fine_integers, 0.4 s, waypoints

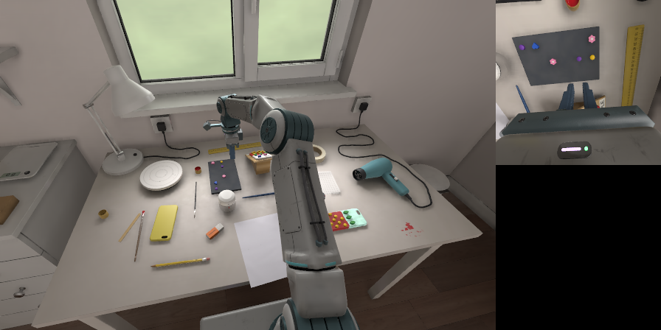R 718 59 829, -1 0 -100, 100 -1 -1, 16. Base. Head -11 42. Camera 5 134 1420, 72 -14 -67, -20 -98 0
71848,5887,82911,-22330,-22045,80,1603,0,0,0,-1967,7396

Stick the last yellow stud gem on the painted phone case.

75469,9139,79799,-22247,-22173,-12,2067,-72,-3,-2,-1972,7398
